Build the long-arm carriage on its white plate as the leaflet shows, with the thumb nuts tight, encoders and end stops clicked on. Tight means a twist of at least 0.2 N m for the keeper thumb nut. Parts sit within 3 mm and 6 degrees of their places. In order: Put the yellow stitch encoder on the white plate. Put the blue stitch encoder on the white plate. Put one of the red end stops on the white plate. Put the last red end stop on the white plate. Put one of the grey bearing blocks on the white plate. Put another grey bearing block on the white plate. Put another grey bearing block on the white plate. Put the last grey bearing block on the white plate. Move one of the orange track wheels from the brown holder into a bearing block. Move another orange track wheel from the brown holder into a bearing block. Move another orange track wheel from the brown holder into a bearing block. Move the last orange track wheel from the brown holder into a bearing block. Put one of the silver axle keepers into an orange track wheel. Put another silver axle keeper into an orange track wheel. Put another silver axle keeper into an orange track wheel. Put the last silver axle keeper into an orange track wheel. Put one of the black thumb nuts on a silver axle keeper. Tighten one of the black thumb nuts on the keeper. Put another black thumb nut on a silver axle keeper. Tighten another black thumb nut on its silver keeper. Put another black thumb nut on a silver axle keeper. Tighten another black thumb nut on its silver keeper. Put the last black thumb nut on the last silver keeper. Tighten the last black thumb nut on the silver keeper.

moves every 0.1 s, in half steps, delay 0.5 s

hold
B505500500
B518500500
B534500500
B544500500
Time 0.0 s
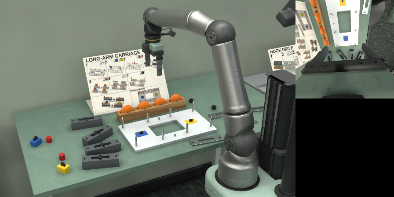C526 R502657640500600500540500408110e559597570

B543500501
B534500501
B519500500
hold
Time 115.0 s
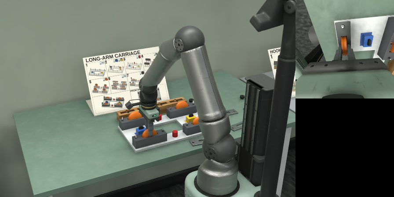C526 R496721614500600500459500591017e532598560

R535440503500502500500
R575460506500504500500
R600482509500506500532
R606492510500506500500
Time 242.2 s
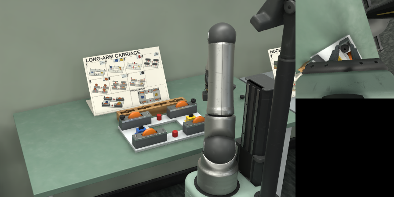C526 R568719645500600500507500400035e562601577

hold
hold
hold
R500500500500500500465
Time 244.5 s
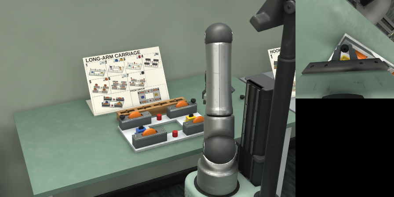C526 R568719645500600500444500417024e559601577

R500500500500600500500
R500500500500602500500
R500500500500602500500
R500500500500600500500
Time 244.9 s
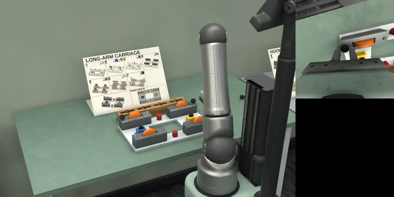C526 R568719645500600500402500481024e554602578

R500500500500600500500
R498500499500602500500
R498500499500602500500e477504504
R498500499500600500500
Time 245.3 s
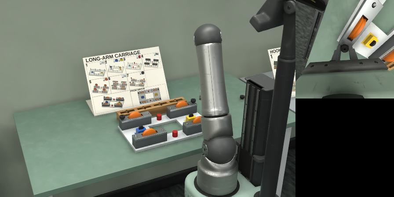C526 R568719645500600500417500556024e550602578

R498500499500600500500
R498500499500600500500
R498500499500600500500
R501500498500602500500
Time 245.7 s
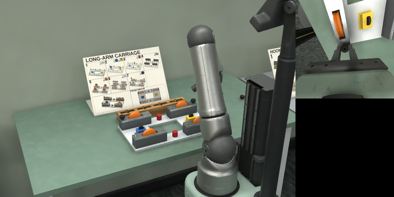C526 R568719645500600500482500598024e544603579

R501500498500602500500e468514509
R501500498498594499500
R499500497498560499500
R499500497500522500500
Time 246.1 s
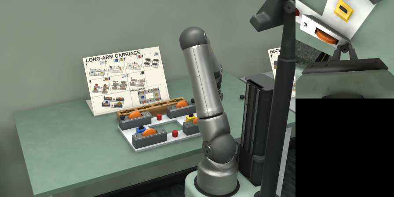C526 R568719645500600500556500583024e538605580

hold
hold
R499500497500538500500
R499500497499570502500
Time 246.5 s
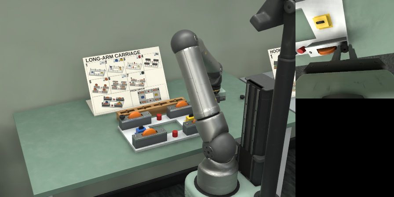C526 R568719646500600500596500527023e530608582

R499500497499550502500
R498500499500518500500
hold
hold
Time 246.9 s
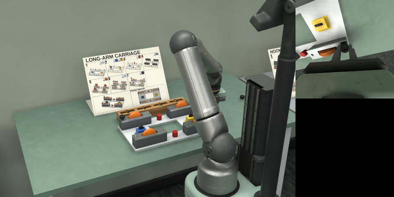C526 R568719646500600500598500519023e529609582

R498502499498502499514
hold
hold
hold
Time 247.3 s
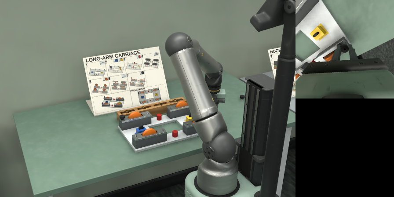C526 R568719645500600501600500490025e525611583

R504484506502500501500
R511456515502498501500
R528452537504498500500
R546474568509496499500
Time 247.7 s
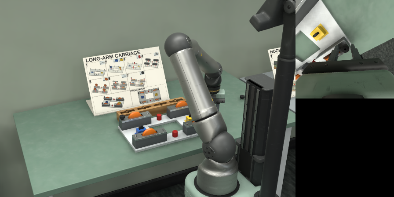C526 R568719645500600500599499490039e525611583

R559496586511496500504
R562504589511496500500
R562506589513496501500
R562510589513496501500
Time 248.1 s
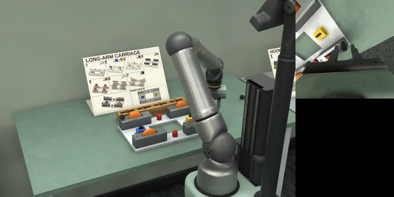C526 R570713648500600501600500490039e526610582

R563512590513496501500
R563514592513496499500
R562516589513496499500
R562518589513496499500
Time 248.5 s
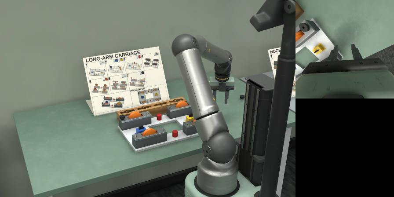C526 R582711667500600509600500493043e532616593

R562520589513496499500
R562520589513496499500
R562522589513496501500
R562526589513496499500
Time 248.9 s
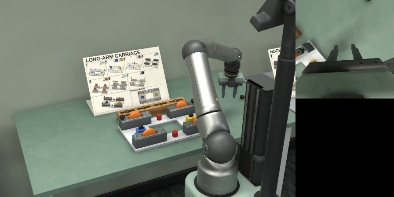C526 R596714687500598517600501496043e542626607

R554530580513496499500
R543532564511496500500
R530524544509498499500
R512512520
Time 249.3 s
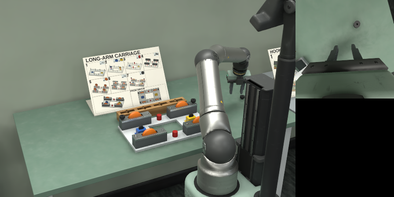C526 R610718707500597526600501499043e556640618

R500502504
hold
hold
hold
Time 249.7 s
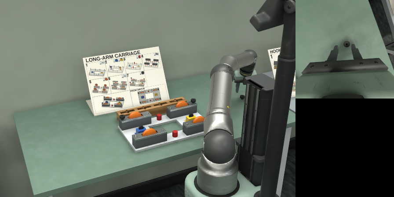C526 R621725722499595533600500502043e574659625

R500522500
R500542500
R500540500
R500524500
R500514500
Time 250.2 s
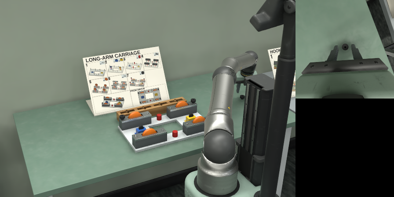C526 R621725724499594534600500502043e576662626

R500508500
R500504500
R500502500500500500460
R500500500500500500460
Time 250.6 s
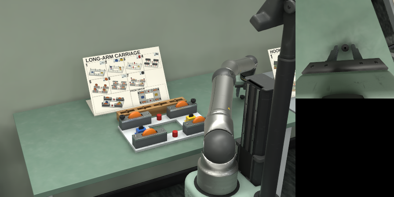C526 R621732723499594534600500502043e576664626

R500500500500500500460
R500500500500500500490
R500500500500500500490
R500500500500500500490
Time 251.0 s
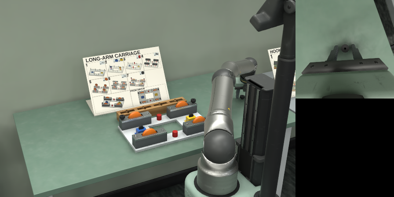C526 R621734724499594534600500502043e576665627

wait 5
R481478484496492499500
R458458466495482496500
R436456449493474495500
R426472436491468494500
R419478433491466494500
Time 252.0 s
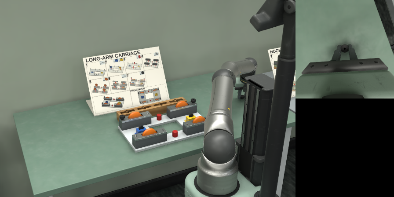C526 R621734724499594534600500502024e576665627

R416478430491464494500
R416480430491464496500
R418482431491464496500
R417484433491464496500
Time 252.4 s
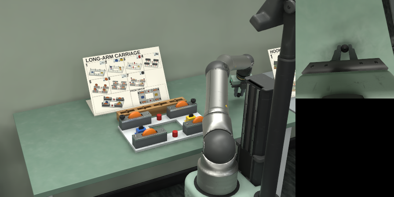C526 R613728717498595532599498515024e566652624

R416484430492464499500
R418484431494464500500
R417484433494464498500
R415484432494464500500
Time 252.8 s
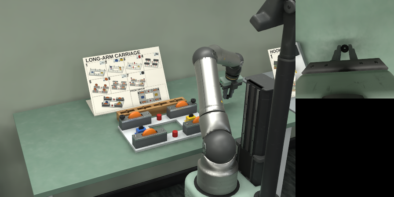C526 R595723701494597525591495541024e552635615

R418486431494464500500
R418486431494464500500
R415486432495464502500
R417488433495464502500
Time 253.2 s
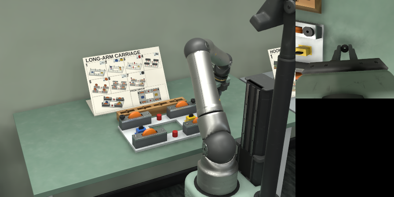C526 R576719686489598518576496565024e543622604

R417488433495464502500
R415488432497464503500
R418488431497466503500
R418488431496466505500
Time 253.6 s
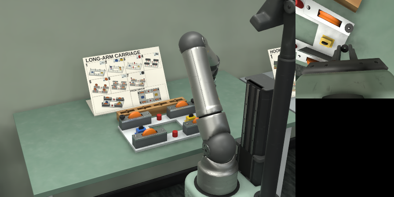C526 R558716670486598511556498583024e537612591

R417490433498464506500
R417492433498464506500
R415492432498464506500
R415492432499466508500
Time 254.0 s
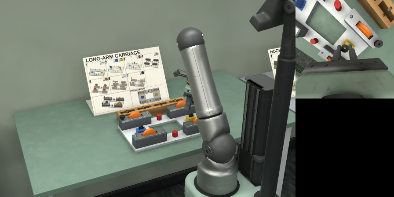C526 R539713655482598504530501595024e535605579

R418494431499466508500
R418496431499464508500
R416498430498466510500
R417502433500466511500
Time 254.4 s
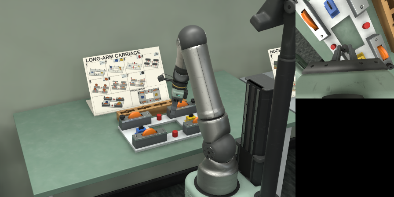C526 R520711639479598497503504600024e535600568

R420506436501466509500
R433514446501472509500
R452520459501480509500e491504505
R474512479500488504500
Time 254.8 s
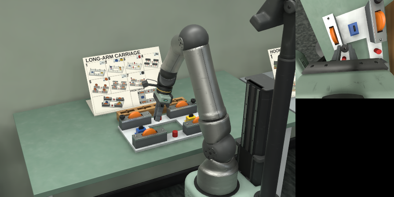C526 R502710624475596490475503597024e536598561

R493504495
hold
hold
hold
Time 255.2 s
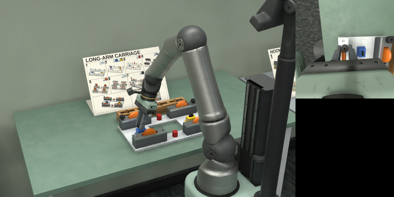C526 R484711609472595484452501588024e533597558

hold
R500504500
R500510500
R500516500
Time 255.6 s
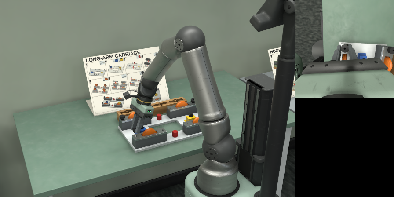C526 R481713607471594483448499585024e533598559

R500520500
R500516500
R500510500
hold
hold
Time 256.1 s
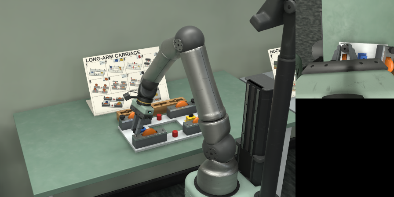C526 R481715607471594483448500585024e532598559

hold
R500500500500500500515
R500500500500500500512
hold
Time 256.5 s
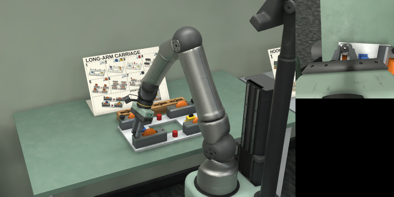C526 R481718607471594483448499585023e530599561

hold
R500500500502500494500
R502500501508498484500
R502500501514498475500
R502500501517500474500
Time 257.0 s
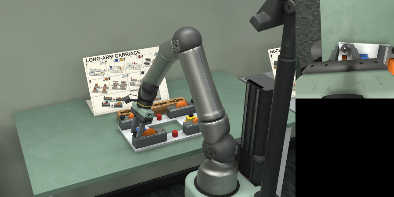C526 R481718607471594483448499585035e530599561

R502502501517500474500
R502502501515500474500
R500502500513500479500
R500500500
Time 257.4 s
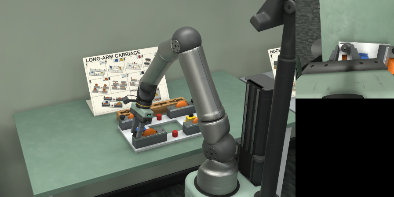C526 R481718607476596485447500585035e529599559

hold
hold
R500500500500500500465
hold
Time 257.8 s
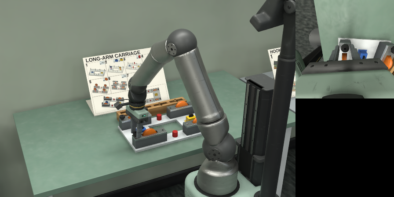C526 R482718607496600497447500585035e525599554

hold
hold
hold
hold
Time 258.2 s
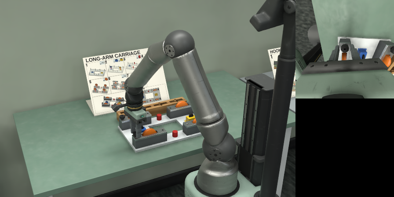C526 R482718607500600500447500585035e523600553

R500500500500536500500
R500500500500572500500
R500500500500584500500
R500500500500584500500
R500500500500584500500
R500500500500578500500e492504493
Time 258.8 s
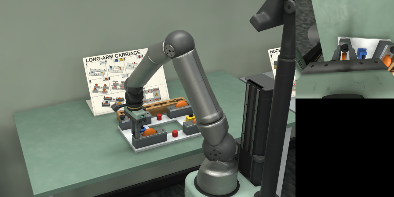C526 R482718607500600500447500585023e523600553

R500500500500548500500
R500500500500514500515
R500500500500502500512
hold
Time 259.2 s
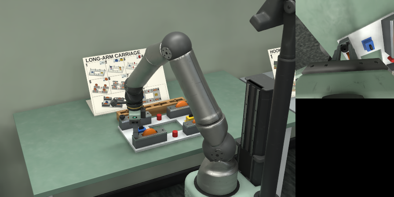C526 R482718607500600500505500600023e520600550

hold
R500500500500492500500
R500500500500456500500
R500500500500418500500
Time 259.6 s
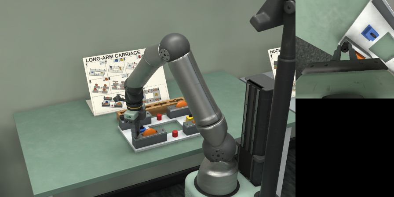C526 R482718607500600500541500591023e519601549

R500500500500402500500
R500500500500398500500
R500500500500398500500
R500500500500400500500
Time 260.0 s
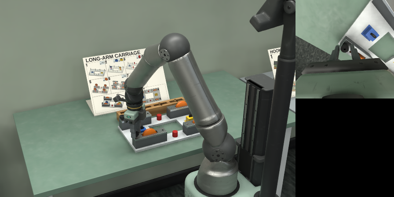C526 R482718607500600500539500592035e519601549

R500500500500400500500
R500500500500398500500
R500500500500398500500
R500500500498400499500
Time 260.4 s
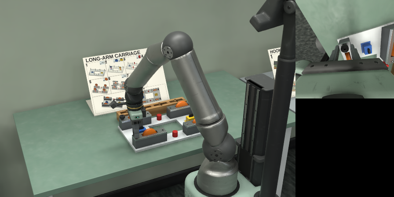C526 R482718607500600500470500595035e522600552

R500500500498400499500
R500500500500400500500
R500500500500398500500
R500500500500398500500
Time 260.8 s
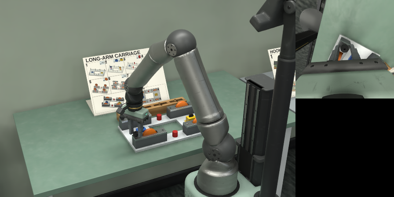C526 R482718607500600500411500546035e525600555

R499500502500400500500e515498517
R500500500500400500500
R500500500500400500500
R498500499500400500500
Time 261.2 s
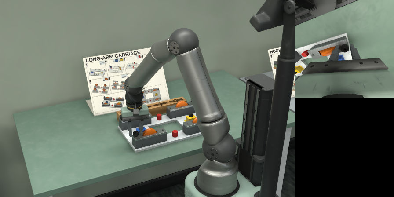C526 R482718607500600500404500470035e528599557

R500500500500398500500
R500500500500398500500
R498500499500400500500
R500500500500400500500
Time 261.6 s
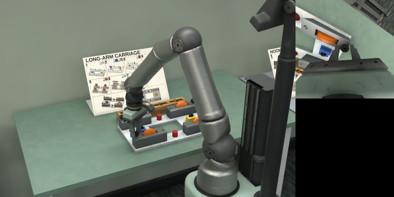C526 R482718607500600500453500411035e530599561

R500500500500400500500
R500500500500406500500
R500500500500442500500
R500500500
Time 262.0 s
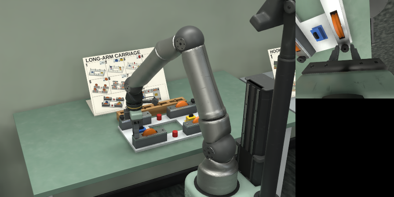C526 R482718607500600500530500405035e533599563

R501500498500498500500
R500500500
R500500500500500500465
hold
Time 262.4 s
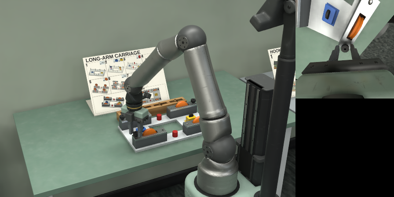C526 R481718607500600500587500451035e535599565

hold
hold
R498500499500508500500
R497500501500544500500
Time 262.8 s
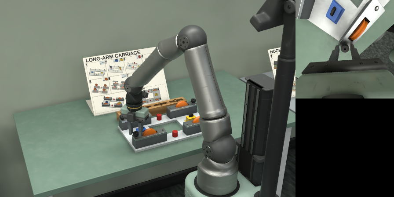C526 R482718607500600500591500459035e535599565

R497500501500582500500
R499500502500598500500
R499500502500602500500e494500493
R499500502500602500500
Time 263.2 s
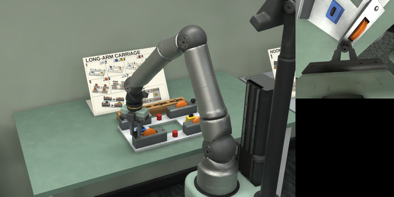C526 R482718607500600500591500458023e535599565

R499500502500602500500
R499500502500604500500
R499500502500604500500
R499500502500602500500
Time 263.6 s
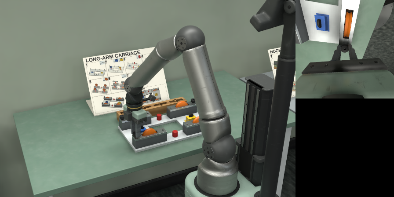C526 R482718607500600500551500414023e533599564

R500500500500602500500
R500500500500602500500
R500500500500602500500
R500500500500600500500
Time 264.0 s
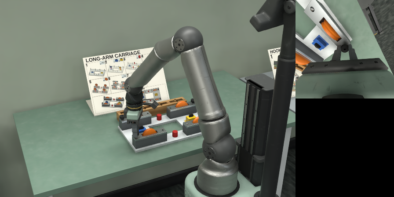C526 R482718607500600500474500403023e531599561

R500500500500600500500
R500500500500602500500e492500493
R500500500500600500500
R500500500500600500500
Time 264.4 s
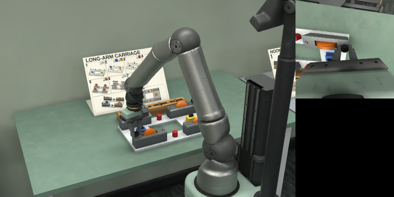C526 R482718607500600500413500451023e529599559

R500500500500602500500
R500500500500602500500
R500500500500600500500
R500500500500600500500
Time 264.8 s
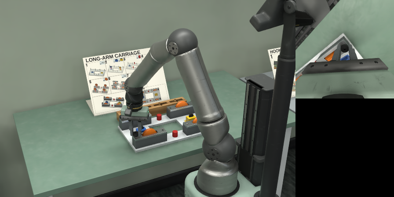C526 R482718607500600500403500526023e526599556

R500500500500602500500
R500500500500602500500e487504489
R500500500500594500500
R500500500500558500500
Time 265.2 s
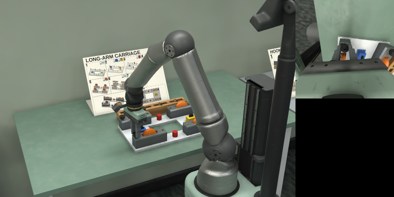C526 R482718607500600500450500587023e523600553

R500500500500518500514
R500500500500502500512
hold
hold
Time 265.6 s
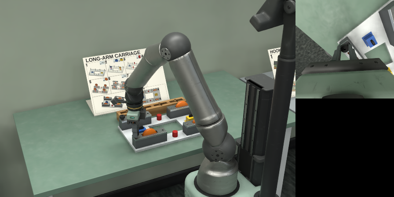C526 R482718607500600500526500597023e520601550

R500500500500492500500
R500500500500456500500
R500500500500418500500
R500500500500402500500
